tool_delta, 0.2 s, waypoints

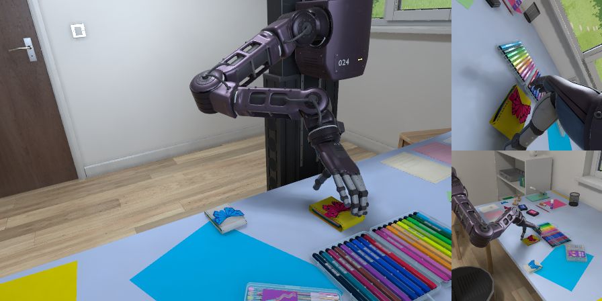R 198 370 566, -18 97 -14, 47 -4 -88, 81, tips 13 -21 97, 18 100 98, 3 100 99, -11 101 95, -22 93 82. Camera 408, -3 40 92, 100 8 0

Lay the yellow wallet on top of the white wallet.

R501505499502507499500t500500500i499500500m500500500r500500500l499502498
